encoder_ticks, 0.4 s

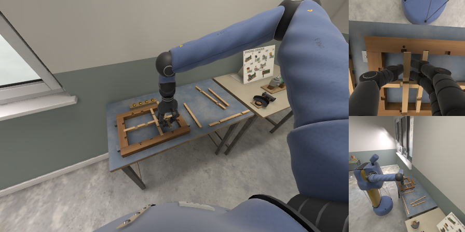R joints 108 23 -110 123 -70 7 80, 595 -11 91, 0 2 -100, -31 95 2, 9, tips 0 -17 175, 15 14 178, -15 15 178. Torso joints 630. Base. Head -5 47. Camera 136 -11 645, 67 -6 -74, -8 -100 0
3274,2312,800,3442,1255,2126,2960,9,0,-17,175,15,14,178,-15,15,178,630,0,0,2048,1993,2585

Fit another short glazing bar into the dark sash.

3259,2205,828,3419,1261,2124,3048,0,0,11,161,15,-9,167,-15,-7,167,629,0,0,2048,1993,2585
